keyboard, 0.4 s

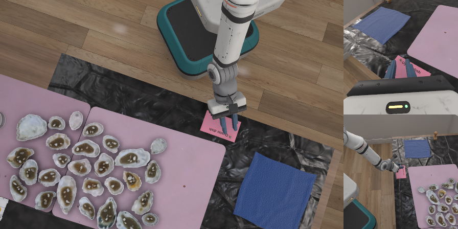R 189 919 42, 21 66 -72, -96 -1 -29, 25. Camera 967, -1 100 10, 100 1 0

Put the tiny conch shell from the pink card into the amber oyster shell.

> d8 f20 s23 x6
